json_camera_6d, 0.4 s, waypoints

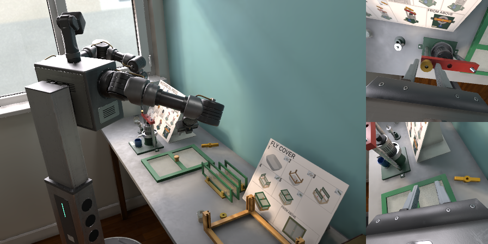R 5 55 1965, -16 43 89, 94 -20 27, 40. L -233 -68 2147, 8 91 41, 35 36 -86, 41. Base. Camera 1002, -7 -91 -41
{"right": {"position": [0.005, 0.055, 1.965], "rotation": [-0.293, -0.881, 0.372, 0.942, -0.200, 0.268], "gripper": 0.040}, "left": {"position": [-0.233, -0.068, 2.147], "rotation": [0.935, -0.211, 0.285, 0.346, 0.365, -0.865], "gripper": 0.041}, "base": [0.000, 0.000, 0.000]}

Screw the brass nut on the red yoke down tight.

{"right": {"position": [0.006, 0.055, 1.965], "rotation": [-0.299, -0.879, 0.372, 0.940, -0.203, 0.276], "gripper": 0.040}, "left": {"position": [-0.233, -0.068, 2.147], "rotation": [0.335, -0.416, 0.845, 0.939, 0.075, -0.336], "gripper": 0.041}, "base": [0.000, 0.000, 0.001]}
